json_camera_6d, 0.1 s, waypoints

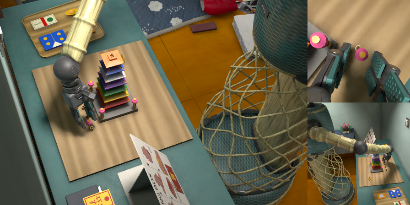R -251 58 1634, 17 73 66, -71 56 -43, 38. Camera 1478, 7 -55 -83
{"arm": {"position": [-0.251, 0.058, 1.634], "rotation": [0.682, 0.393, -0.617, -0.711, 0.555, -0.432], "gripper": 0.038}}

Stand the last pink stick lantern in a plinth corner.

{"arm": {"position": [-0.252, 0.059, 1.637], "rotation": [0.683, 0.397, -0.612, -0.711, 0.554, -0.434], "gripper": 0.038}}
